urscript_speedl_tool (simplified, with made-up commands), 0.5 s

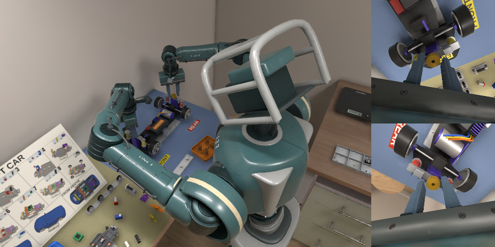R -89 802 1019, 1 100 0, -97 1 -22, 30. L -245 803 777, 0 100 0, 27 0 -96, 30. Base. Camera 938, -3 70 71, 100 4 0

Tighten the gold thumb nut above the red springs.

right: speedl(in_tool([0.000, -0.001, 0.003, -0.01, 0.00, -1.81]), a=5)
right: rq_move(255)
left: speedl(in_tool([0.001, 0.000, 0.004, 0.00, 0.01, -1.81]), a=5)
left: rq_move(255)
set_base([0.000, 0.000, 0.000])
